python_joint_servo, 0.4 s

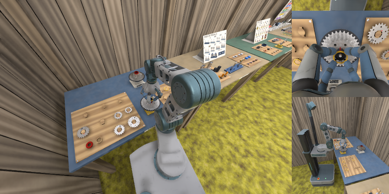R joints 14 -18 -20 136 0 64 -54, 438 -27 121, 0 0 -100, 54 84 0, 38, tips 0 -28 157, 29 0 157, 0 28 157, -28 0 157. Torso joints 551. Base. Camera 14 140 673, 62 -19 -76, -30 -95 0
arm.servo_j([0.251, -0.313, -0.351, 2.370, -0.003, 1.120, -0.934])
arm.gripper.move(0.038)
arm.move_thumb(0.000, -0.028, 0.157)
arm.move_index(0.029, 0.000, 0.157)
arm.move_middle(0.000, 0.028, 0.157)
arm.move_ring(-0.028, 0.000, 0.157)
torso.move(0.551)
base.move(0.000, 0.000, 0.000)

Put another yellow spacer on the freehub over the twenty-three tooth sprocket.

arm.servo_j([0.254, -0.312, -0.339, 2.386, -0.003, 1.093, -0.938])
arm.gripper.move(0.023)
arm.move_thumb(0.000, -0.026, 0.155)
arm.move_index(0.023, 0.000, 0.154)
arm.move_middle(0.000, 0.023, 0.155)
arm.move_ring(-0.022, 0.000, 0.155)
